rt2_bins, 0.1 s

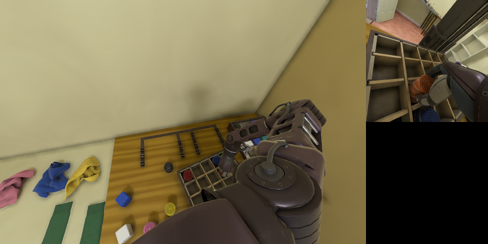R 178 -348 901, 0 0 -100, -62 78 0, 35, tips 13 14 105, 20 62 106, 5 62 105, -9 34 55, -18 33 49. Base. Camera 115 -43 1587, 54 -32 -78, -52 -85 0

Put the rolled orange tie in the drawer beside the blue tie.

0 128 128 125 128 128 128 151 128 128 128 128 128 128 128 128 128 128 128 128 128 128 128 128 128 128
